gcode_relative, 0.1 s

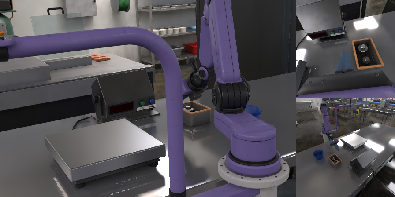R 522 -122 118, 81 1 -59, 2 -100 0, 0. Camera -648 597 521, 86 -43 -28, -46 -88 -6

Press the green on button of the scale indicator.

G91 G1 X16.8 Y15.5 Z-4.1 A-0.4 B-0.5 C0.1 S0.3
